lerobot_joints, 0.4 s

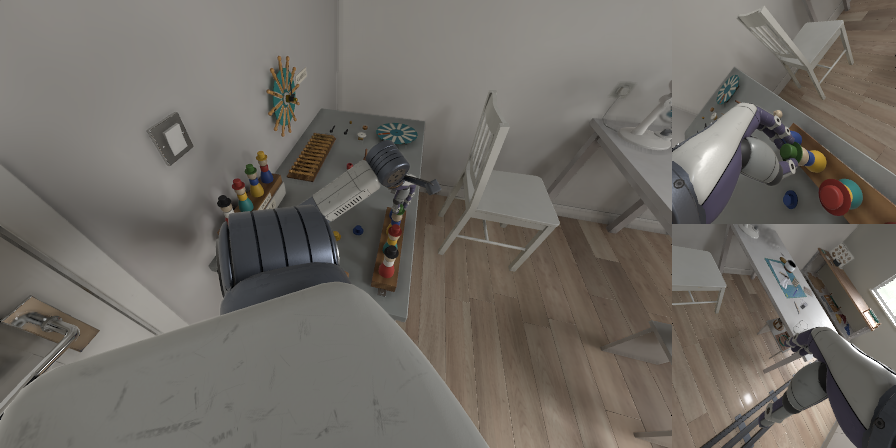R joints 110 4 -83 69 -108 90 -116, 622 67 1240, 0 0 -100, 100 0 0, 96, tips 15 -12 123, 21 106 124, 4 106 125, -13 107 122, -28 104 102. L joints -10 40 28 121 28 -89 29, 421 504 931, 0 0 -100, -84 -55 0, 19, tips 15 -27 124, 24 -61 126, 6 -61 125, -10 -43 56, -22 -42 51. Torso joints 726. Base. Head 71 48. Camera 76 74 1435, 22 63 -75, 94 -33 0
{"right_j1.pos": 110.4, "right_j2.pos": 4.0, "right_j3.pos": -82.7, "right_j4.pos": 69.4, "right_j5.pos": -107.6, "right_j6.pos": 89.7, "right_j7.pos": -115.6, "right_grip.pos": 100, "right_thumb_x.pos": 14.9, "right_thumb_y.pos": -12.0, "right_thumb_z.pos": 123.1, "right_index_x.pos": 21.1, "right_index_y.pos": 105.6, "right_index_z.pos": 124.2, "right_middle_x.pos": 3.9, "right_middle_y.pos": 106.3, "right_middle_z.pos": 125.3, "right_ring_x.pos": -12.6, "right_ring_y.pos": 106.7, "right_ring_z.pos": 121.6, "right_little_x.pos": -28.1, "right_little_y.pos": 104.4, "right_little_z.pos": 102.2, "left_j1.pos": -9.7, "left_j2.pos": 39.7, "left_j3.pos": 28.2, "left_j4.pos": 120.9, "left_j5.pos": 28.1, "left_j6.pos": -89.2, "left_j7.pos": 28.7, "left_grip.pos": 20, "left_thumb_x.pos": 14.7, "left_thumb_y.pos": -26.8, "left_thumb_z.pos": 124.3, "left_index_x.pos": 23.8, "left_index_y.pos": -60.7, "left_index_z.pos": 125.7, "left_middle_x.pos": 5.8, "left_middle_y.pos": -61.3, "left_middle_z.pos": 125.3, "left_ring_x.pos": -10.0, "left_ring_y.pos": -43.3, "left_ring_z.pos": 55.6, "left_little_x.pos": -21.8, "left_little_y.pos": -41.6, "left_little_z.pos": 50.9, "t1.pos": 726.0, "forward.pos": 0.0, "left.pos": 0.0, "turn_left.pos": 0.0, "pan.pos": 70.6, "tilt.pos": 48.3}

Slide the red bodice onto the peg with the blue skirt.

{"right_j1.pos": 110.4, "right_j2.pos": 3.9, "right_j3.pos": -82.7, "right_j4.pos": 69.3, "right_j5.pos": -107.6, "right_j6.pos": 89.7, "right_j7.pos": -115.6, "right_grip.pos": 100, "right_thumb_x.pos": 14.9, "right_thumb_y.pos": -12.0, "right_thumb_z.pos": 123.1, "right_index_x.pos": 21.1, "right_index_y.pos": 105.6, "right_index_z.pos": 124.3, "right_middle_x.pos": 3.9, "right_middle_y.pos": 106.3, "right_middle_z.pos": 125.3, "right_ring_x.pos": -12.6, "right_ring_y.pos": 106.7, "right_ring_z.pos": 121.6, "right_little_x.pos": -28.1, "right_little_y.pos": 104.3, "right_little_z.pos": 102.2, "left_j1.pos": -7.3, "left_j2.pos": 43.7, "left_j3.pos": 34.5, "left_j4.pos": 113.5, "left_j5.pos": 29.3, "left_j6.pos": -88.9, "left_j7.pos": 26.7, "left_grip.pos": 46, "left_thumb_x.pos": 14.6, "left_thumb_y.pos": -17.4, "left_thumb_z.pos": 124.3, "left_index_x.pos": 24.0, "left_index_y.pos": -76.3, "left_index_z.pos": 125.9, "left_middle_x.pos": 5.8, "left_middle_y.pos": -76.1, "left_middle_z.pos": 125.4, "left_ring_x.pos": -9.8, "left_ring_y.pos": -40.6, "left_ring_z.pos": 61.3, "left_little_x.pos": -20.8, "left_little_y.pos": -39.4, "left_little_z.pos": 56.1, "t1.pos": 726.0, "forward.pos": 0.2, "left.pos": -0.1, "turn_left.pos": 0.0, "pan.pos": 70.5, "tilt.pos": 48.3}
